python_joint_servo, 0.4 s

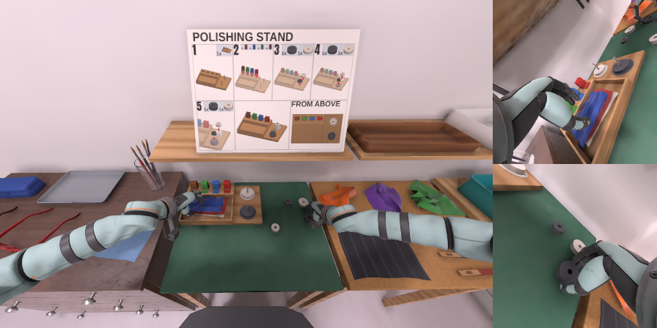R joints 53 67 -83 106 32 -49 103, 474 -264 14, 0 9 -100, 100 0 0, 35, tips 13 15 104, 18 63 105, 3 61 105. L joints 28 62 -43 123 40 -51 55, 458 180 118, 22 -13 -97, -84 48 -26, 36, tips 13 -15 105, 18 -63 105, 3 -64 105. Torso joints 251. Base. Head 0 37. Camera 140 0 642, 72 0 -69, 0 -100 0
right.servo_j([0.921, 1.167, -1.452, 1.849, 0.553, -0.855, 1.795])
right.gripper.move(0.035)
right.move_thumb(0.013, 0.015, 0.104)
right.move_index(0.018, 0.063, 0.105)
right.move_middle(0.003, 0.061, 0.105)
left.servo_j([0.487, 1.078, -0.746, 2.149, 0.702, -0.894, 0.952])
left.gripper.move(0.036)
left.move_thumb(0.013, -0.015, 0.105)
left.move_index(0.018, -0.063, 0.105)
left.move_middle(0.003, -0.064, 0.105)
torso.move(0.251)
base.move(0.000, 0.000, 0.000)
head.move(-0.002, 0.650)

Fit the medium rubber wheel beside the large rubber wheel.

right.servo_j([0.938, 1.181, -1.447, 1.883, 0.585, -0.884, 1.795])
right.gripper.move(0.020)
right.move_thumb(0.014, 0.027, 0.102)
right.move_index(0.017, 0.054, 0.104)
right.move_middle(0.003, 0.058, 0.104)
left.move_thumb(0.013, -0.014, 0.105)
left.move_index(0.018, -0.064, 0.105)
